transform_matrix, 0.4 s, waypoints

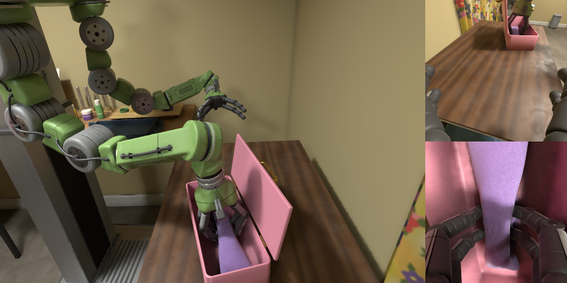R 559 -305 29, 15 4 -99, -95 -27 -16, 31, tips 18 -23 147, 18 23 147, -18 23 147, -18 -23 146. L 524 151 131, 29 -89 -34, -95 -30 0, 126, tips 18 88 137, 18 -88 138, -18 -88 138, -18 88 138. Base. Camera 606 -757 512, -12 88 -47, 99 10 -7
right matrix: 0.276 -0.949 0.150 0.559 -0.961 -0.272 0.045 -0.305 -0.002 -0.157 -0.988 0.029; gripper: 0.031; thumb: 0.018 -0.023 0.147; index: 0.018 0.023 0.147; middle: -0.018 0.023 0.147; ring: -0.018 -0.023 0.146
left matrix: 0.108 -0.952 0.285 0.524 -0.327 -0.305 -0.894 0.151 0.939 0.004 -0.345 0.131; gripper: 0.126; thumb: 0.018 0.088 0.137; index: 0.018 -0.088 0.138; middle: -0.018 -0.088 0.138; ring: -0.018 0.088 0.138
base: 0.000 0.000 0.000

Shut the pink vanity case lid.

right matrix: 0.284 -0.951 0.122 0.557 -0.959 -0.281 0.038 -0.306 -0.002 -0.128 -0.992 0.035; gripper: 0.032; index: 0.018 0.024 0.147; ring: -0.018 -0.024 0.147
left matrix: 0.109 -0.952 0.285 0.524 -0.328 -0.305 -0.894 0.151 0.938 0.004 -0.345 0.130; thumb: 0.018 0.089 0.137; index: 0.018 -0.088 0.137; middle: -0.018 -0.088 0.137; ring: -0.018 0.088 0.137
